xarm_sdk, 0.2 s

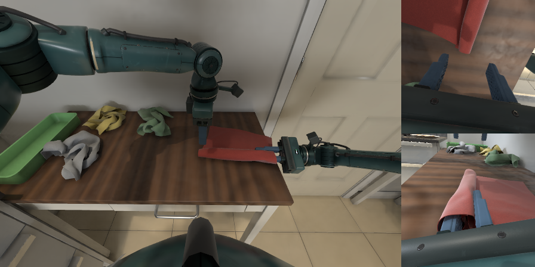R 456 -193 880, 9 99 -5, 95 -7 30, 18. L 472 -9 960, 1 0 -100, -100 8 -1, 60. Base. Head 0 42. Camera 113 0 1279, 74 0 -67, 0 -100 0
right.set_servo_cartesian([456.3, -193.2, 879.8, 100.4, -72.4, 165.0])
right.set_gripper_position(137)
left.set_servo_cartesian([471.7, -9.0, 960.4, -179.6, -0.2, -94.9])
left.set_gripper_position(464)
base.move(0.0, 0.0, 0.0)
head.move(0.0, 41.9)

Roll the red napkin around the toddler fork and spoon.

right.set_servo_cartesian([459.8, -194.2, 878.8, 108.0, -79.9, 156.2])
right.set_gripper_position(93)
left.set_gripper_position(468)
base.move(0.1, 0.2, 0.0)
